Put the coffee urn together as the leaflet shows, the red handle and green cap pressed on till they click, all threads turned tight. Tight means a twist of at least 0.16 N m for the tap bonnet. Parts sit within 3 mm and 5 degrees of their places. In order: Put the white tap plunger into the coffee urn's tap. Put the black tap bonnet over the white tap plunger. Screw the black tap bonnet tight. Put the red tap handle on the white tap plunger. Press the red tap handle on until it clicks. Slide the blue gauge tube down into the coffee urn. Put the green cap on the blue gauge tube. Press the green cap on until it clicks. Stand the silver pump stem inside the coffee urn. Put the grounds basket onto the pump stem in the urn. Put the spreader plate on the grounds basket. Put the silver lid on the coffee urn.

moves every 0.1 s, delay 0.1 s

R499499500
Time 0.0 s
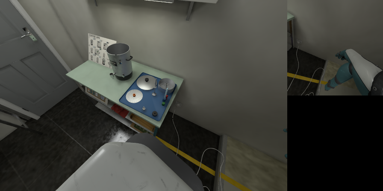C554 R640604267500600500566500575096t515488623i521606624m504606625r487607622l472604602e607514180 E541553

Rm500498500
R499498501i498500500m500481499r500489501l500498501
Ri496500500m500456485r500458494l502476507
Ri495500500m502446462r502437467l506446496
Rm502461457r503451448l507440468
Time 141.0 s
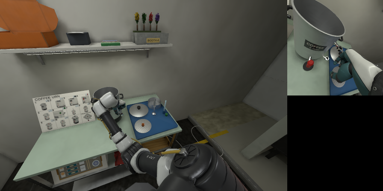C535 R454631378499600500513500599014t515526624i515567625m507544574r490540566l479539559e492623297 E454535

R561498512
R560499515500502500500
R560500519500502500500
R559501522500503500500
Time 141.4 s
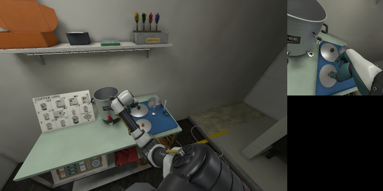C535 R477631383500600500515500599014t515527625i515567625m507544574r490540566l479539559e513627305 E454535

R557502524500503500500
R555503526500503500500
R554503528500503500500
R553503529500503500500
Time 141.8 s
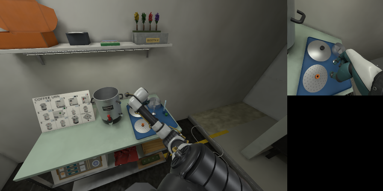C535 R502633394500600500519500598014t515527625i515567625m507544574r490540566l479539559e541622314 E454535

R553503531500503500500
R553503532500503500500
R552503533501503500500
R551503534501503500500
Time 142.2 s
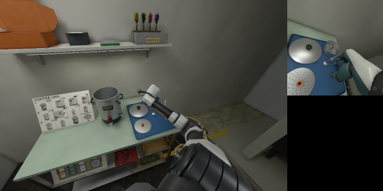C535 R522635406500600499523501597014t515527625i515567625m507544574r490540566l479539559e563607319 E454535

R551503535501503500500
R550502535500503500500
R549502534501503499500
R546503531501503499500
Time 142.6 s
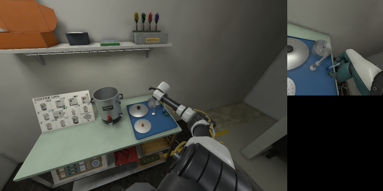C535 R541636420499600499527501596014t515527625i515567625m507544574r490540566l479539559e570596322 E454535

R536504524
R525504516
R512503507500501500500
hold
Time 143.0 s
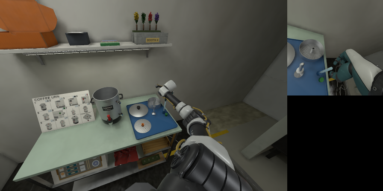C535 R554638429500600500529500596014t515527625i515567625m507544574r490540566l479539559e565596325 E454535

hold
hold
hold
hold
hold
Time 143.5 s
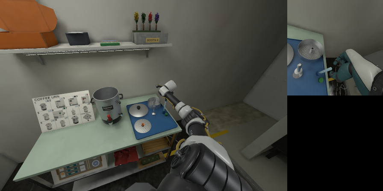C535 R555639429500600500530500595014t515527625i515567625m507544574r490540566l479539559e564596326 E454535

R499498498
hold
R499498498
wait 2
R500505499
R500511499
R499515498
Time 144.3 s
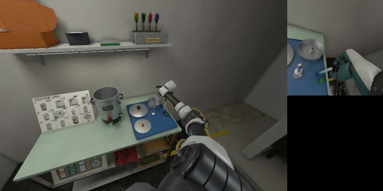C535 R555640430500600500530500595014t515527625i515567625m507544574r490540566l479539559e564596326 E454535

R499513498
R500508498
hold
R500498498
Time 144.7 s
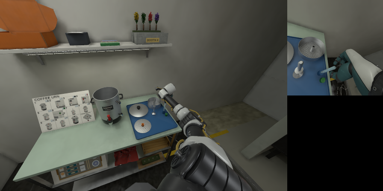C535 R554645429499600500530500595014t515527625i515567625m507544574r490540566l479539559e561599325 E454535

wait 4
Rt500506500i500496500
R501498498
Rt500506500i500496500
R500498498t500505500i500496500
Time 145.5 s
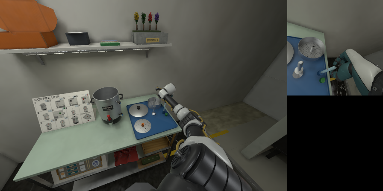C535 R554645429500600500530500595010t515530625i515565625m507544574r490540566l479539559e562599325 E454535

Rt500505500i500496500
Rt500505500i500495500
Rt500506500i500495500
Rt500504499i500497499
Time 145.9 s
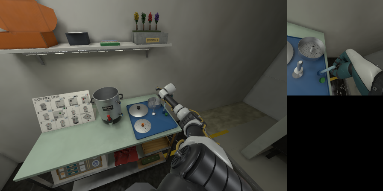C535 R555645429500600500530500595001t515536625i515560626m507544574r490540566l479539559e562599325 E454535

R500498498t501508497i501493497m500500498r500500498l500500499
Rt501512495i502489495m500500497r500500497l501500497
Ri502489496m500500497r500500497
Ri502488497m500500497r500500497l501501497
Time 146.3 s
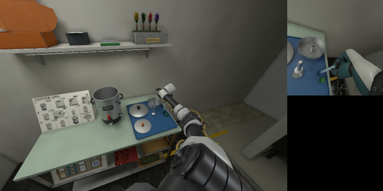C535 R555645429500600500530501595000t515537625i516559625m507544572r490540564l479539558e562599325 E454535

Rm500500497r500500497
Ri502488496m500500497r500500497l500500498
Rm500500497r500500497l500500498
hold
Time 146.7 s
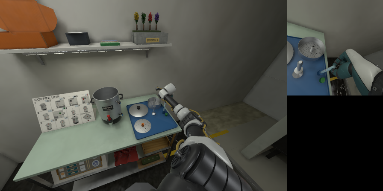C535 R555645429500600500530500595000t515537624i516559626m507544569r490540561l479540555e562599325 E454535

R500491498t502512496m500500497r500501497l500501498
R500479498
R497469499m500500497
R493464500i501490497m500501498r500501499l500501499
